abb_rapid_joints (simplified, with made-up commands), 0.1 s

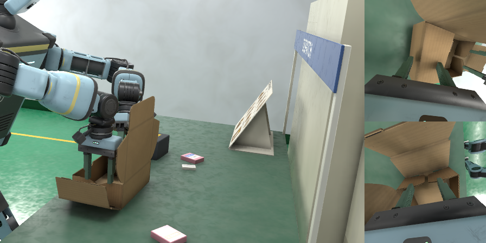R joints 125 31 -113 99 -85 70 -20, 505 -144 83, 1 1 -100, -100 8 -1, 59. L joints 104 39 -89 108 81 -59 67, 498 72 89, 15 -45 -88, -6 -89 45, 60. Torso joints 417. Base. Camera 961 -1236 552, -20 95 -24, 97 23 9
T_ROB_R: MoveAbsJ [125.1,31.2,-112.9,99.5,-85.0,70.2,-19.7], v10, fine, tool0;
T_ROB_R: g_MoveTo 59.1;
T_ROB_L: MoveAbsJ [103.9,39.4,-88.9,108.0,81.2,-58.6,66.8], v10, fine, tool0;
T_ROB_L: g_MoveTo 59.7;
Set_torso [416.8];
Set_base [0.0,0.0,0.0];

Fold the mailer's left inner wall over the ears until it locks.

T_ROB_R: MoveAbsJ [123.5,30.6,-113.9,98.3,-85.2,69.7,-20.4], v150, fine, tool0;
T_ROB_R: g_MoveTo 53.1;
T_ROB_L: MoveAbsJ [104.1,39.1,-88.9,107.6,81.4,-58.8,66.6], v20, fine, tool0;
T_ROB_L: g_MoveTo 59.5;
Set_torso [416.0];
Set_base [0.1,-0.1,0.0];
